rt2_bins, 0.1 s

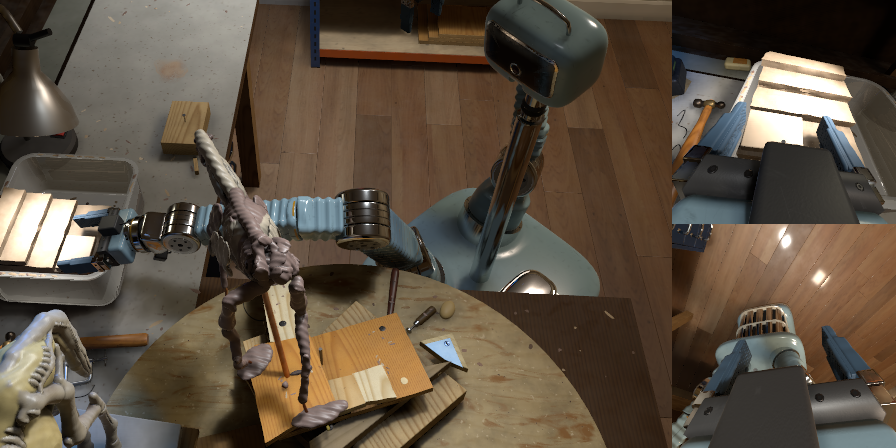R 425 -202 917, 0 0 -100, 0 -100 0, 94. L 400 754 884, 68 68 -29, 71 -71 0, 94. Camera -478 920 1933, 44 -42 -79, -67 -74 2

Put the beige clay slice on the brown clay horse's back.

0 128 128 128 128 128 128 0 128 128 127 128 128 128 41
